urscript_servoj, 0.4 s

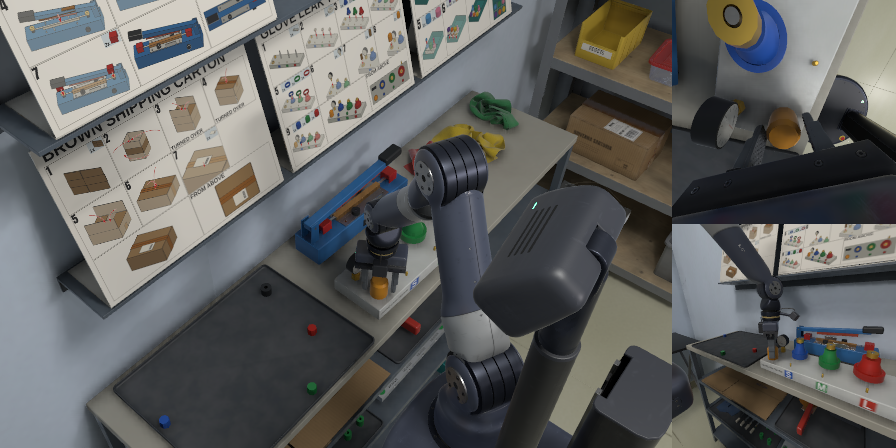R joints 26 36 103 0 41 32, 407 -167 911, 0 0 -100, -85 -53 0, 53. Torso joints 541. Base. Camera -157 665 2114, 45 -54 -71, -77 -64 0
servoj([0.4500, 0.6258, 1.8043, 0.0024, 0.7142, 0.5584])
rq_move(132)
set_torso([0.541])
set_base([0.000, 0.000, 0.0000])

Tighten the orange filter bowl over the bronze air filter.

servoj([0.4475, 0.6253, 1.8039, -0.0044, 0.7143, -0.3157])
set_base([0.000, 0.000, 0.0003])
